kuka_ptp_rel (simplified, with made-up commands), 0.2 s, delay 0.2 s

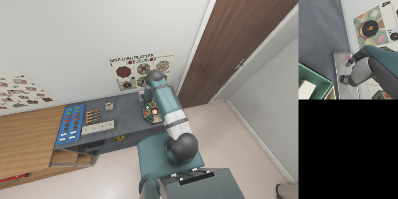R joints -9 70 97 -30 -34, 631 80 72, 22 -30 -93, 82 57 1, 18, tips 15 24 124, 16 70 125, 7 43 74. Torso joints 865. Base. Camera 10 159 985, 55 -11 -83, -20 -98 0

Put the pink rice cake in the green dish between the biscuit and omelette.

PTP_REL {A1 0.43, A2 5.56, A3 -14.81, A4 10.86, A5 6.98}
GRIP(18.8)
